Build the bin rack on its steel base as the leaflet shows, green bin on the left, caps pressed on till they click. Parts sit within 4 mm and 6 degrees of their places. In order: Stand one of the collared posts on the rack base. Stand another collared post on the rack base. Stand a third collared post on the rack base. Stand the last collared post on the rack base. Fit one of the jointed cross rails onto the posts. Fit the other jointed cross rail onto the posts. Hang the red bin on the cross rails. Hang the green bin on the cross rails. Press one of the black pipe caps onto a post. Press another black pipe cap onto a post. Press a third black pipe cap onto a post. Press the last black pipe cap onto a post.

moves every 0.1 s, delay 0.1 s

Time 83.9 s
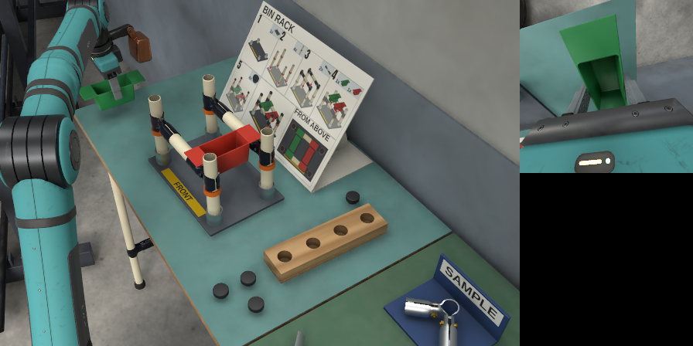C544 R406727574508599506448499586055

R526441476
R533446470500499500500
R538454465
R542460461499499500500
R544465459499499500500
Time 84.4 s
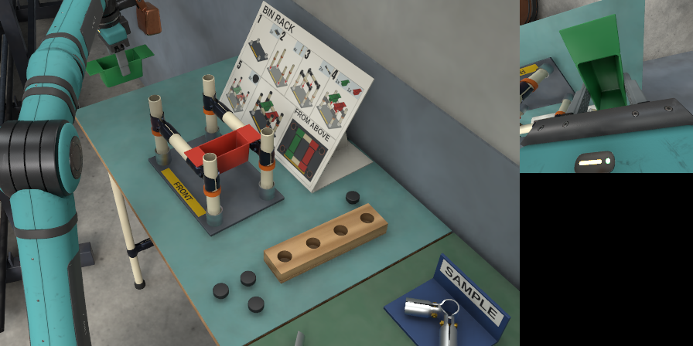C544 R419704562508599506447499585055

R546469458499498500500
R547471457
R547472456
R547472456500499500500
R548473456
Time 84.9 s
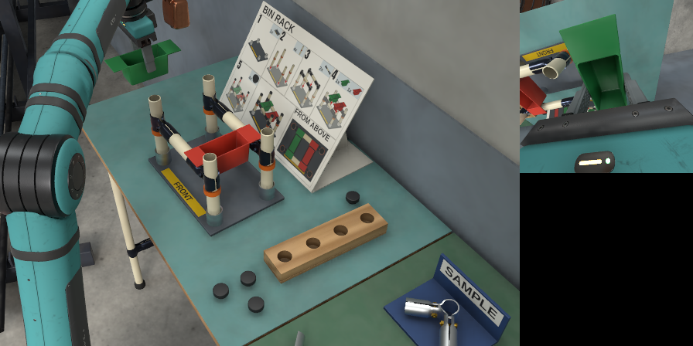C544 R439691544508600505446500584055

R549478456500499499500
R548485456500499499500
R544500459
R539514464500499500500
R529531473
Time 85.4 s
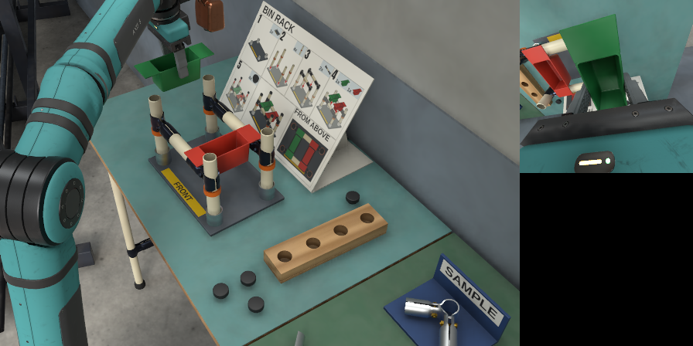C544 R459685526508600506445500583055

R519542481
R510543489
R504537495
R501526498
R499516499
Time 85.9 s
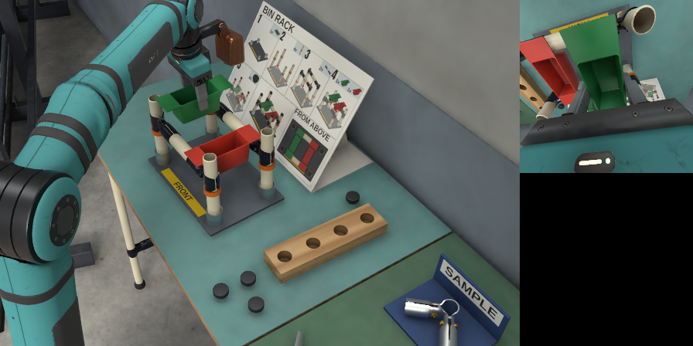C544 R466702520508600506444500583055

R499507499
hold
hold
R500499499
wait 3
R499499499
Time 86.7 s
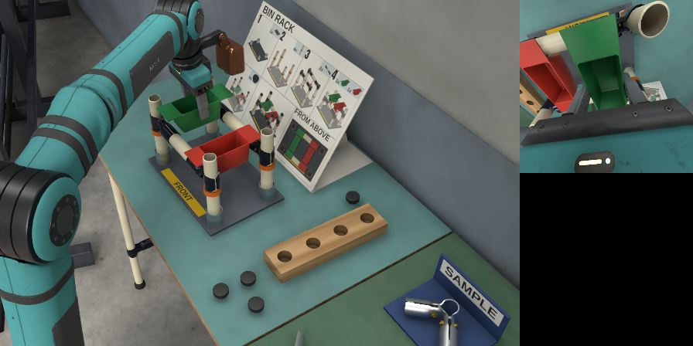C544 R466706520508600505444500583055

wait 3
R500508499
R500517499
R500524499499499499500
R500523499
R500519499
